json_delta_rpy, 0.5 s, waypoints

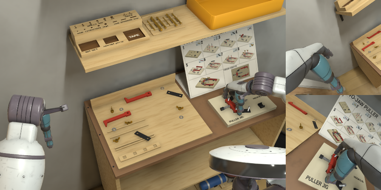R 661 -347 40, -1 1 -100, 100 0 -1, 66, tips 21 -1 153, 21 116 155, 9 56 86. L 643 495 317, 0 0 -100, -100 0 0, 119, tips 22 14 152, 30 -130 154, 6 -130 154. Base. Camera -136 444 1195, 64 -26 -72, -40 -92 -2

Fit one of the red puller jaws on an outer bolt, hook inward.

{"right": {"position": {"x": -0.1, "y": -0.3, "z": 46.6}, "grip": 0.54, "thumb": {"thumb_x": 0.1, "thumb_y": 0.7, "thumb_z": 0.0}, "index": {"index_x": 0.0, "index_y": -1.0, "index_z": 0.0}, "middle": {"middle_x": -0.6, "middle_y": -1.2, "middle_z": 7.0}}, "left": {"position": {"x": 0.2, "y": 0.0, "z": -0.2}}, "base": {"forward": 0.0, "left": 0.1, "turn_left": 0.0}}
